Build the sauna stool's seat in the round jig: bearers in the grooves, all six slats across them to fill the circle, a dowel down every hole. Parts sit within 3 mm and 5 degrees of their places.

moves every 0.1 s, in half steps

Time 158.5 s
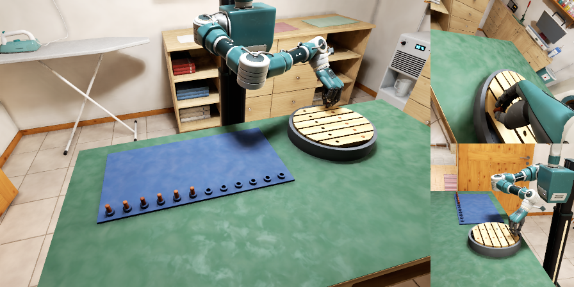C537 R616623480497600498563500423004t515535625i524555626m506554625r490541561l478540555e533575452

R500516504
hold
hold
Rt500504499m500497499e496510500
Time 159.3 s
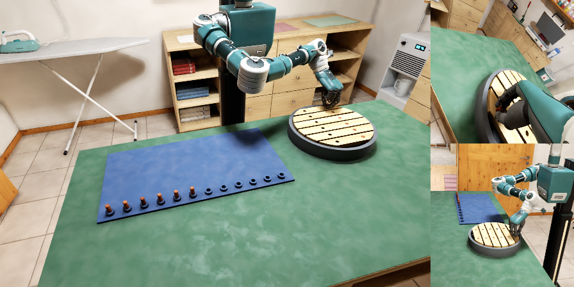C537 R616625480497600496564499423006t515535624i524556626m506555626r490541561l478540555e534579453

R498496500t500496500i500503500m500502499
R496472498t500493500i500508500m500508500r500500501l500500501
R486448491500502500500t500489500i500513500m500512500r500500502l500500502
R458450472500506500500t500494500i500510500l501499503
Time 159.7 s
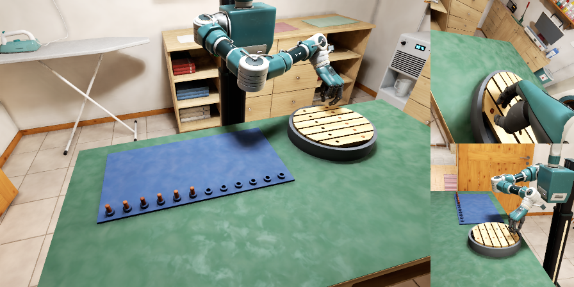C537 R615620479496600496563499422020t515528624i524563625m506563625r490541562l478540556e533577452

R427468446500510500500i500505500r500500502
R406486428502512500500r500500502l500499502e398492456
R400494426502512500500e390494462
R402498428500514498500r499500502l500500501e386496469
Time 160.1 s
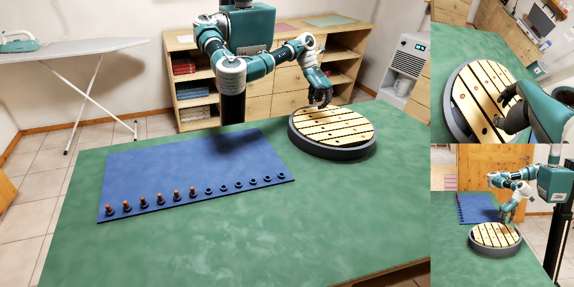C537 R596616465497600497556500417028t515525624i524568626m506568625r490541565l478539559e515575445

R404500428500514500500e387500479
R404500428500514500500r500499501e385498487
R404500428500514500500e382498495
R404500428500514500500e382496503
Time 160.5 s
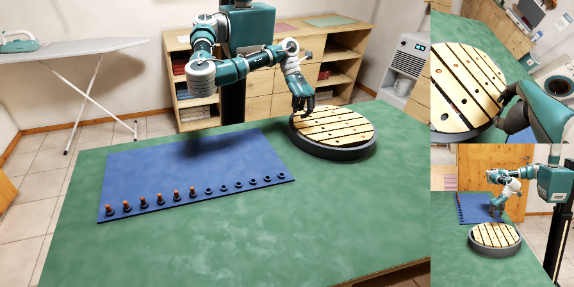C537 R576616450497600497548499412028t515525624i524568626m506568625r490540566l479539560e492575442

R404500426500514500500t500501500e383494511
R404500426500514500500
R404498428500512500500
R404498428500512500500
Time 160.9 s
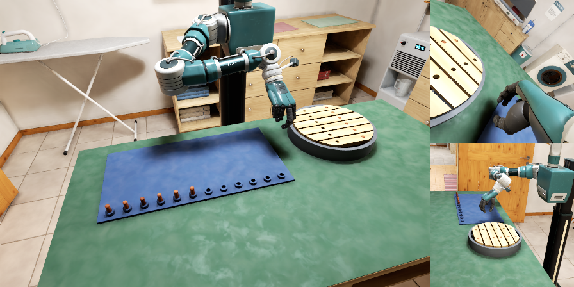C537 R556616435497600498540499408027t515526624i524568626m506568625r490540566l479539560e468574445

R404500428500514500500
R404500426500514500500
R406498427500514498500
R404498426500514498500
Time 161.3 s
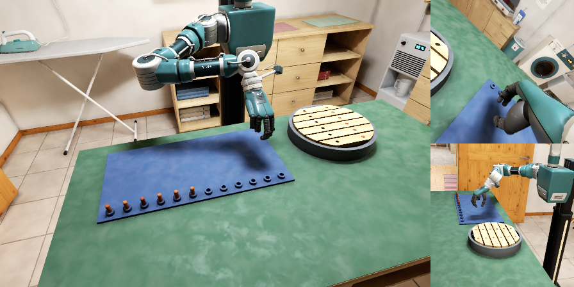C537 R537616419498600499530500405027t515526624i524568626m506568625r490540566l479539560e449573454

R404498428500514500500
R404498428500514500500
R406498428500514498500
R404500428500514498500e458484536
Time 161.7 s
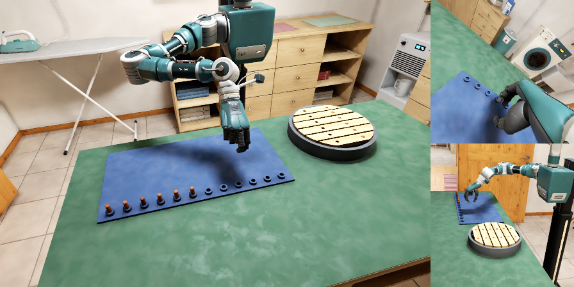C537 R517616405499600500521500402027t515526624i524568626m506568625r490540566l479539560e437571462

R404498428500514500500
R404496426498514500500
R406498428498514500500
R404500428500514498500
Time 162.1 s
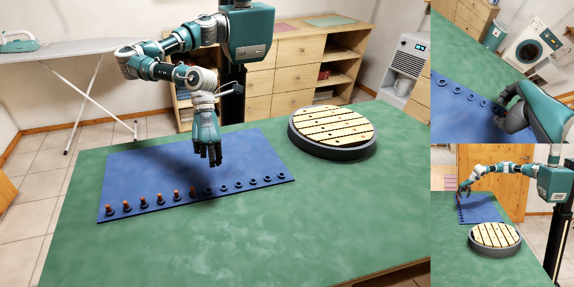C537 R497616389499600500512500401027t515526624i524568626m506568625r490540566l479539560e431569468

R410506433500512498500
R425528444498510500500
R448548461498508500500
R473558480e502512500
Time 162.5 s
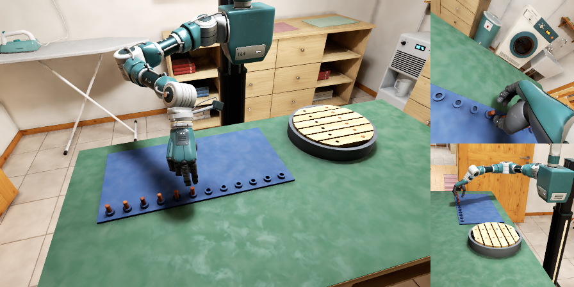C537 R483623379500600501505501400027t515526624i524568626m506568625r490540566l479539560e430570469

R490552493
R500532502
hold
hold
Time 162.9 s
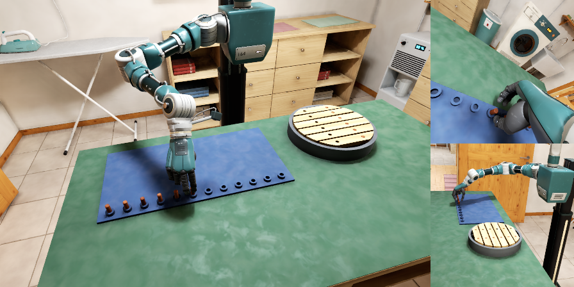C537 R483629378500600500505500400027t515526624i524568626m506568625r490540566l479539560e431572469

hold
R504508502t500505500i500494500m500495500
R504518500502502502500
R504524500t500505500i500494500m500495500
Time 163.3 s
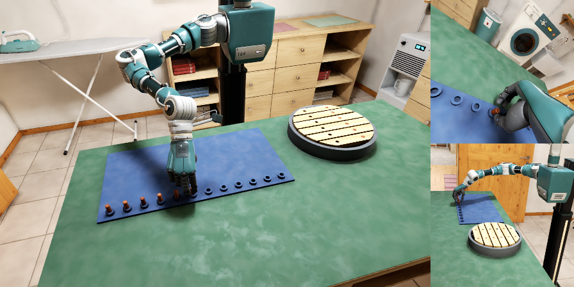C537 R483631378500600501504501400019t515530624i524563626m506564625r490540566l479539560e431572468

R502520502500500502500t500505500i500494500m500495500
R502512504t500505500i500494500m500495500
R502504504t500505500i500494500m500495500
Rt500505500i499494500m500495500
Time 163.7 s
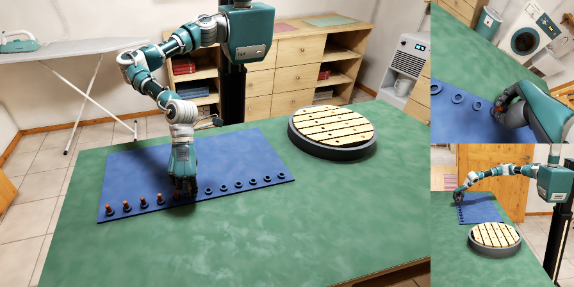C537 R483634378499600501504501400008t515535625i524557626m506559625r490540566l479539560e432573468

Rt500505500i499494500m500495500
Rt500500499i500498500m500497500
Rt501505498i499497498m500499499r500500499l500500499
Rt501506498r500500498l500500498
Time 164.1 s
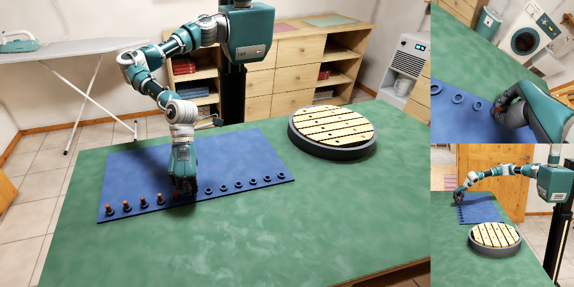C537 R483634378499600501504501400005t515535624i524554626m506556626r490540565l479539559e432573468

R502484502t501508498i499497499m500498499r500500497l500500497
R504458502r500500497
R512430505500498500500t501506499l501501498
R527416514500496500500
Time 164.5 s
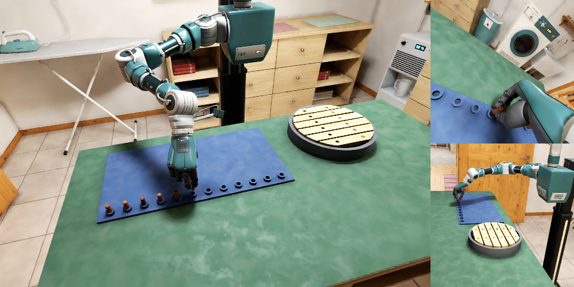C537 R484625379499600501505501400004t515537625i524555626m507557626r490540562l479540556e431572468

R553422521500492500500r500501498l500501499
R582446531500488500500e517484479
R604472538500484500500
R612488542500484500500
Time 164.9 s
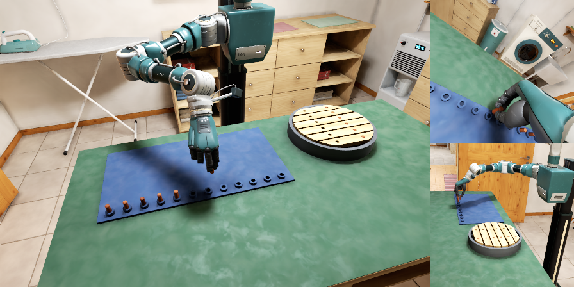C537 R501615384499600500514500401004t515537625i524555626m507557626r490541561l478540555e434568465

R612496542500482500500
R614500543500482500500
R614500543500482500500e552506461
R614500543500484500500e552504463
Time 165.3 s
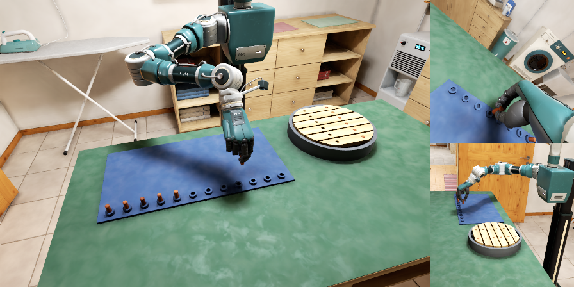C537 R524615392499600500526500403004t515537625i524555626m507557626r490541561l478540555e443570457

R614498543500482500500e560504461
R614500545500482500500e562506463
R614498543500482498500
R614498543500484498500
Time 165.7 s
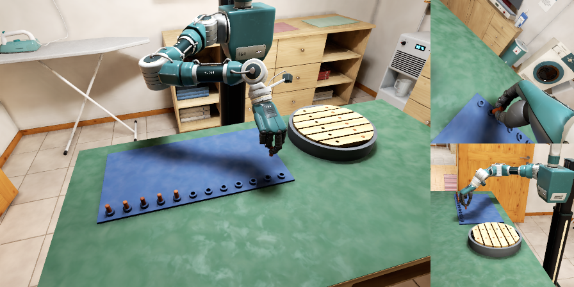C537 R547615401500600500537500407004t515537625i524555626m507557626r490541561l478540555e456571450

R614500543500484500500
R614500543500484500500
R612500542500482500500e588502475
R612500544500482500500e589498479
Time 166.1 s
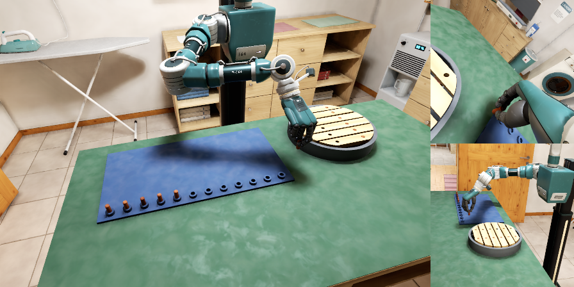C537 R569615409499600500548501412004t515537625i524555626m507557626r490541561l478540555e473573444

R614498543500482500500e589502485
R614498543500484498500e595502489
R614500543500484498500
R612500544498482498500
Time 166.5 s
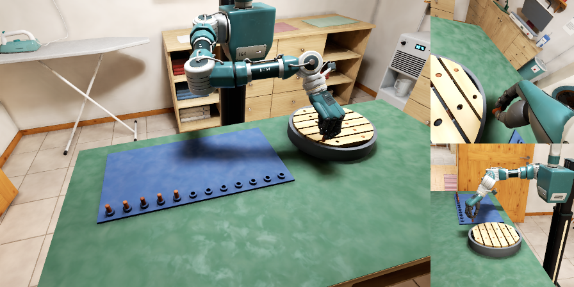C537 R592615417500600501558501419004t515537625i524555626m507557626r490541561l478540555e492573441

R596504538498484500500
R571510528498490500500t500505498m499496498
R541514516500494500500
hold
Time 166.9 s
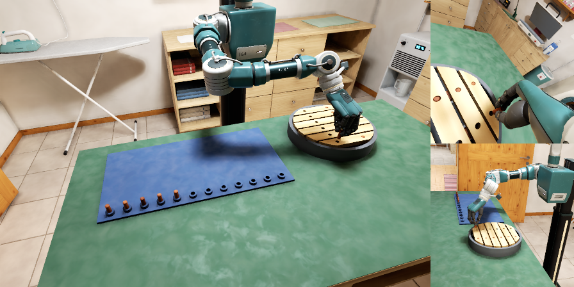C537 R605617422499600500564501423004t515536624i524554626m506556625r490541561l478540555e505574442

hold
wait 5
R500500502
hold
hold
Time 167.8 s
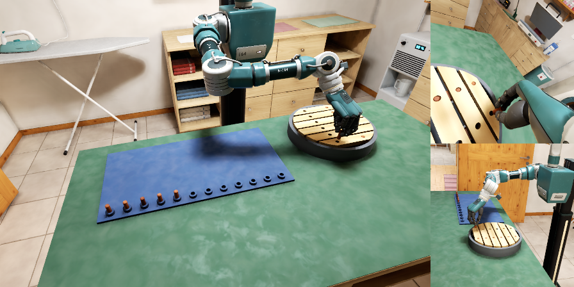C537 R605617422500600500564500423004t515536624i524554626m506556625r490541561l478540555e505574442

hold
R502508504
R502514504
R502516504
R500512502
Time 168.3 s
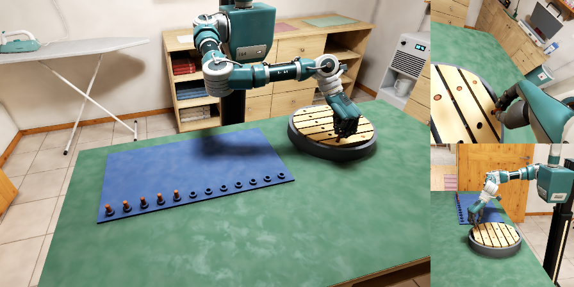C537 R605619422500600500564500423004t515536624i524554626m506556625r490541561l478540555e505576443

R500510502
R500510502
R502514504496500498500e498502500
R502518506492500498500
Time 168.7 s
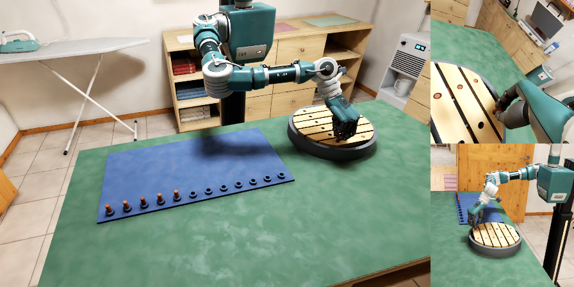C537 R605622422500600500564500423004t515536624i524554626m506556625r490541561l478540555e505577443

R500518506490500497500
R500520506
R500514504
R502506502498500500500
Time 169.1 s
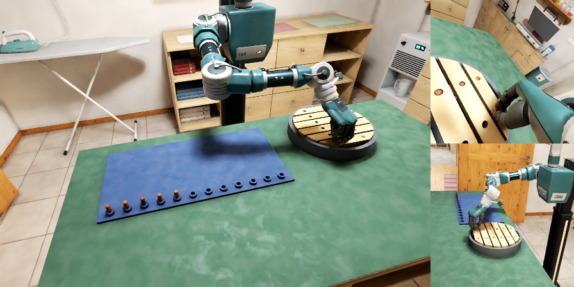C537 R605625422502600495564495423004t514536624i524554626m506556625r490541561l478540555e504578443

hold
hold
R500502502
Rt500503499i500499499m500499499
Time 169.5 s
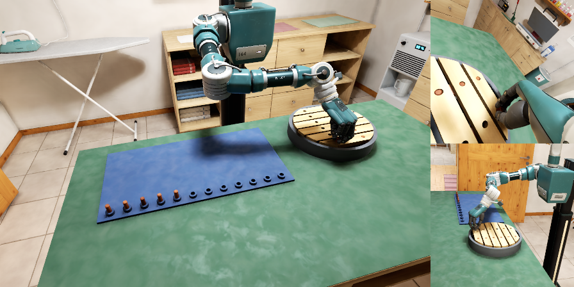C537 R605625422502600495564495423004t514536624i524554626m506556625r490541561l478540555e504578443

R500504502t500499500i500499500m500499500
Ri500501500m500501500
Rt500498500i500502500m500502500
R500502502t500497500i500503500m500502500
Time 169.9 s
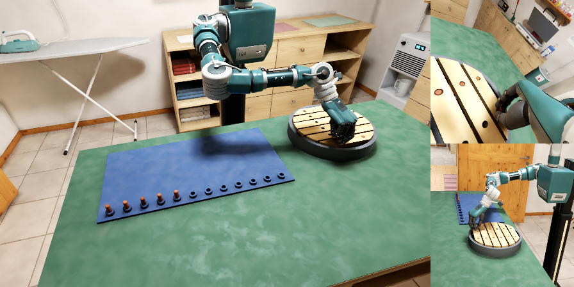C537 R605626422502600495564495423006t514536624i524556626m506558625r490541561l478540555e504579443

R500500502t500496500i500503500m500503500
R498484502t500489501i500513500m500509500r500500502l500500501
R494458500500502500500t500485501m500509500l500499503
R471446490500506500500t501490500i500508499
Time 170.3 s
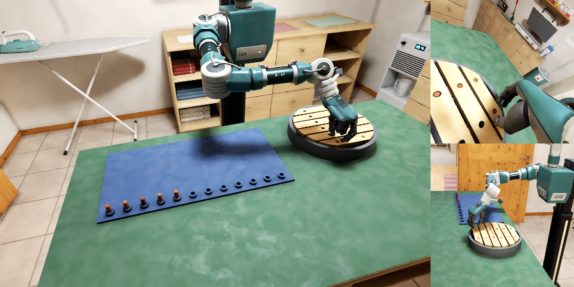C537 R604620422502600495563495423028t514525625i524568626m506567626r490541562l478540557e504577443

R433460478500510500500t501498500r500500502l501499503
R400478466502514500500t500502500m501500500e416484493
R386492461502516500500t500503500r500500502
R386496461502518500500r500500502
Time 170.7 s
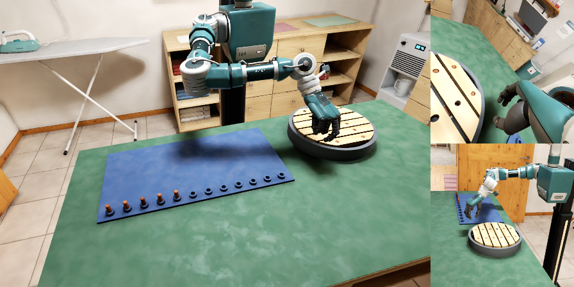C537 R584617415501600495555495417028t515525624i524568625m507568626r490541564l479539559e488574442

R388502464502518502500
R388498462502516502500e405494517
R388500462502516502500e409490521
R388498462500516500500e408492527
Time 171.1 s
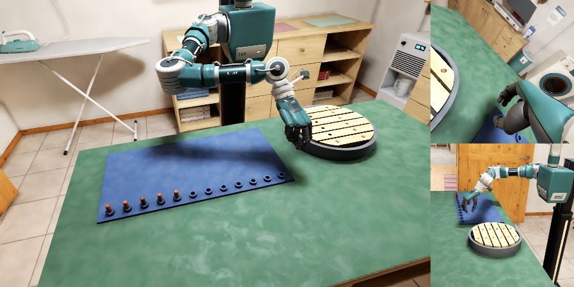C537 R561617407500600497545497411027t515526624i524568625m507568626r490541566l479539560e469573445

R388500464500518500500e414496531
R386498461502518502500e420494533
R388498462502518502500e424490536
R388498462502516500500
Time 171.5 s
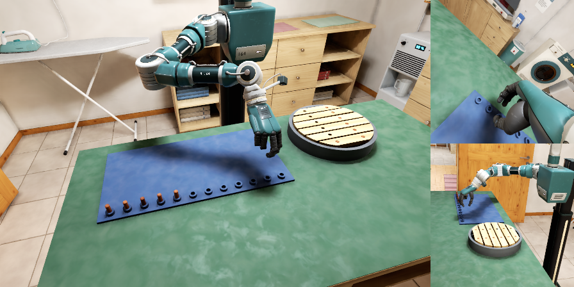C537 R537617399500600497533497406027t515526624i524568625m507568626r490541566l479539560e453572451

R388500462502516500500
R386498461502518500500
R388500462500518500500
R388498462500516500500e450486539
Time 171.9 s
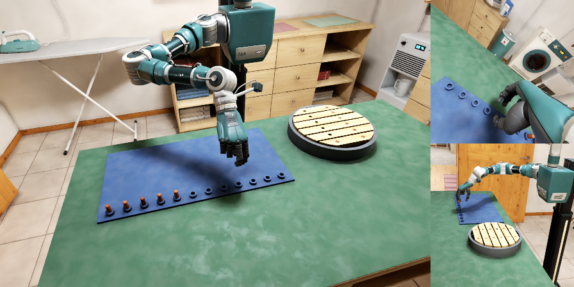C537 R514617391500600498522498402027t515526624i524568625m507568626r490541566l479539560e440571460

R388498462500516500500
R386498461500518500500
R386498461502518500500
R388498462502516500500
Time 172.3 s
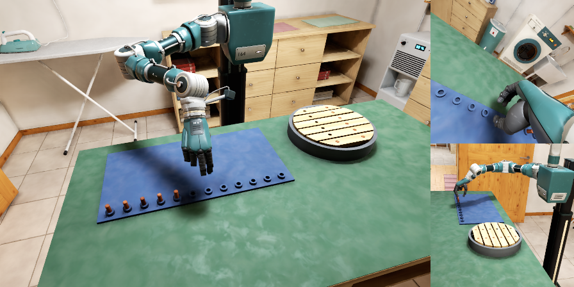C537 R491617382500600500510500401027t515526624i524568625m507568626r490541566l479539560e431568467

R390500462500516500500
R402516468500516500500
R423540476500512502500e491500510
R453556485500508502500e498508504
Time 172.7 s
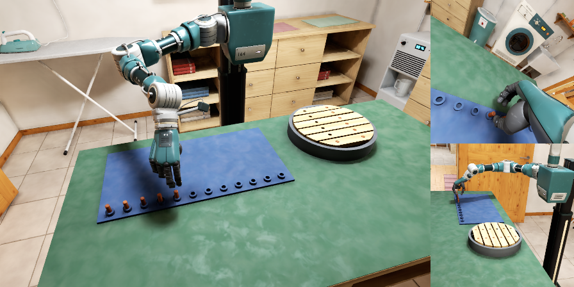C537 R472622376500600500501500400027t515526624i524568625m507568626r490541566l479539560e428568471

R478556493
R496542502
R502520502
hold
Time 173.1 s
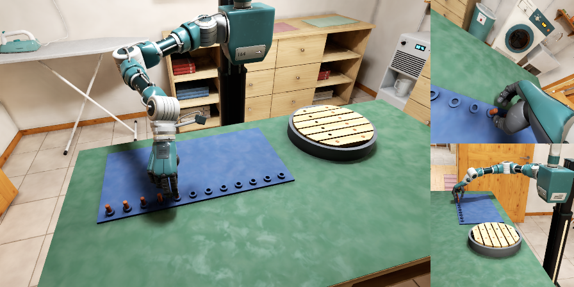C537 R471629375500600500500500400027t515526624i524568625m507568626r490541566l479539560e428570471

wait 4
R504496504
hold
R502496502
hold
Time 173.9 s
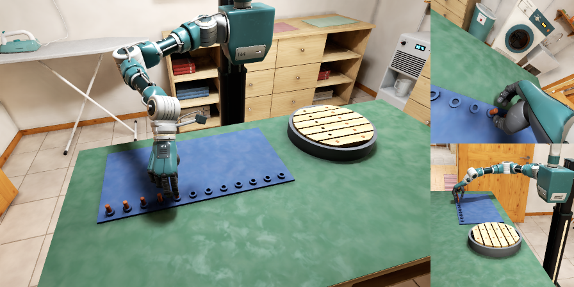C537 R471629375500600500500500400027t515526624i524568625m507568626r490541566l479539560e428570471

hold
hold
R504508502t500505500i500496500m500494500
R504518502
R504526502i500496500m500494500
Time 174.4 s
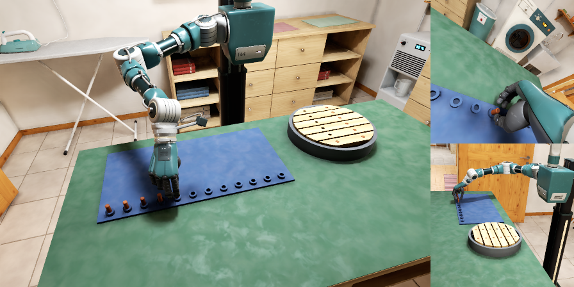C537 R471631375500600500500500400019t515530624i524564625m507562626r490541566l479539560e429571471

R502522502500500500500t500504500i500496500m500494500
R502514504t500504500i500496500m500494500
Rt500504500i500496500m500494499
Rt500504500i500495500m500494499
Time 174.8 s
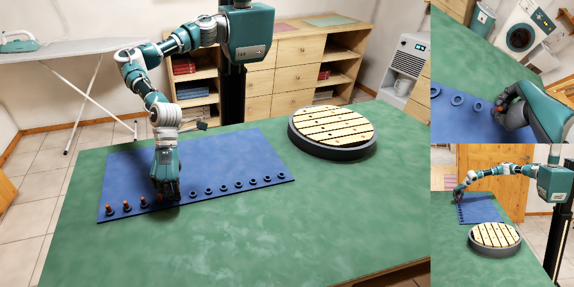C537 R471634375500600500500500400010t515534624i524560625m507556626r490541566l479539560e429572471

Rt500504500m500494500
Rt500504500i500495500
Rt500502500i499499500m499500500
Rt500505498i499498499m499500499r500500499l500500498
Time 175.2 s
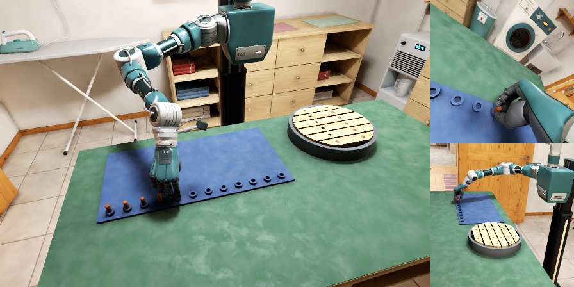C537 R471634375500600500500500400005t515535625i524558626m506552626r490541566l479539560e429572471

R502484502r500500497
R502458502t500506498i499495499m500497499l500500497
R512430507500498500500r499500497
R527414516500496500500
